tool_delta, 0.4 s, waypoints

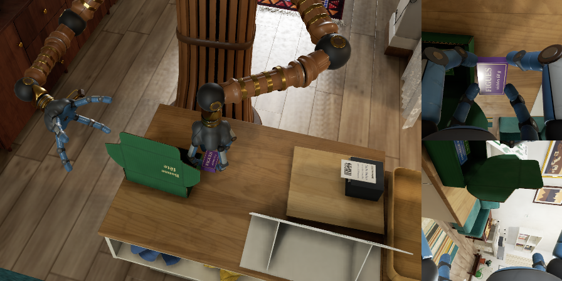R -385 1094 878, 81 24 -53, -24 -69 -69, 195, tips 0 -137 159, 138 0 162, 0 137 162, -138 0 161. L 12 1147 839, 1 100 -1, 86 -1 51, 68, tips 0 45 178, 43 -1 177, 2 -43 177, -44 1 177. Base. Camera 2119, 1 78 62, 100 -1 0

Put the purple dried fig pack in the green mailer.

R500500500t500500500i500500500m500501499r500500500 L563431504500501509485t500492497i492508498m490510497r511492497 B500500500
